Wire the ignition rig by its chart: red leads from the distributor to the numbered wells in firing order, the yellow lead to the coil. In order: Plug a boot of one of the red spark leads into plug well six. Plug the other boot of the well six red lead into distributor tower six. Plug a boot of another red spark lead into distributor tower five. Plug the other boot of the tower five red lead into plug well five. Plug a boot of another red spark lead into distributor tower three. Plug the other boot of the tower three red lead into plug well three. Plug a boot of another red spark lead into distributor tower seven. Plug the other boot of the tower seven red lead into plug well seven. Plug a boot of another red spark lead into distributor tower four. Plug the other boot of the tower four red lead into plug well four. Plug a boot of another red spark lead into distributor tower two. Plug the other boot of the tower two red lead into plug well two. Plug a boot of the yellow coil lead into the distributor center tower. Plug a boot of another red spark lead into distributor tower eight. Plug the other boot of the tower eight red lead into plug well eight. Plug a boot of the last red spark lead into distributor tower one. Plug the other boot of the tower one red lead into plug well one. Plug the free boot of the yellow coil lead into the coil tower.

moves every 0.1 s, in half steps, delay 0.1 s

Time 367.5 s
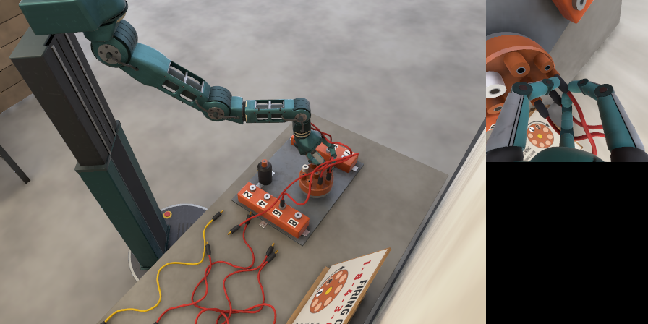C550 R559756457565568467561427469019t500477653i512507650m486508651e467694474

Rt500500499i507504501m489506502
Ri499499499
R498502498i496498499
hold
hold
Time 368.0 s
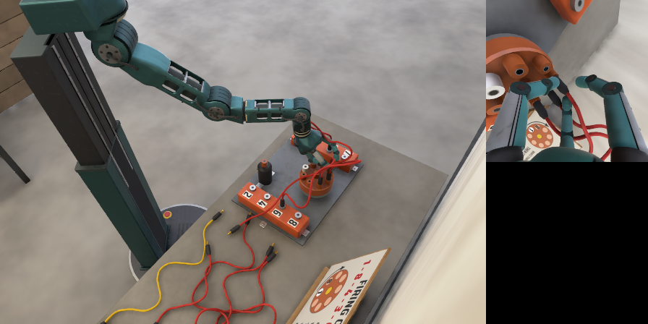C550 R559756458565568467560427469033t500476652i521512652m478513652e467695474

R475490503t500497500i502501500m493504501
R450480509
R421474510
R405472509498498502500m502499500
R401478508489488506500m505497499
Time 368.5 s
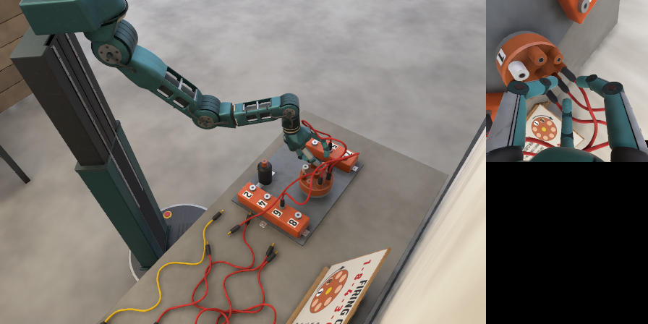C550 R548751459565568467560427469040t500474652i523513652m472516653e457704475

R409482507478474510500
R421488508469462513500
R432492506463456513500
R438494503461454513500
R443496501461452515500
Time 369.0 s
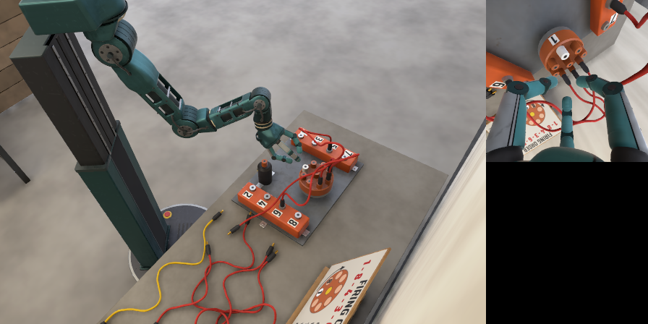C550 R527747461569566470571429506037t500473652i523513653m477514652e438715478

R445496498460452517500
R450498497461452521500
R452498495465454526500
R452500493466456528500
R451500491465458532500
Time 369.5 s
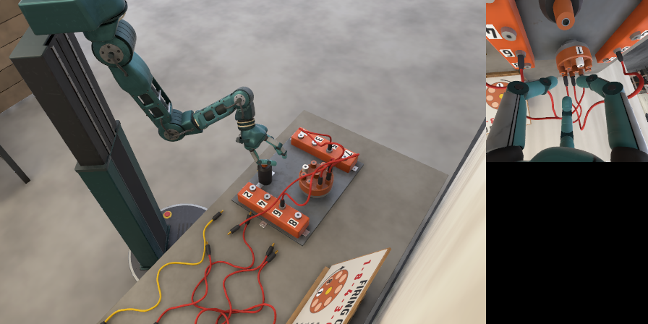C550 R513746460567570478567453557037t500473652i523513653m477513652e425720479

R449502490467460536500
R447502488468462539500
R446504484470464541500
R443506479471468545500
R444508475473472548500
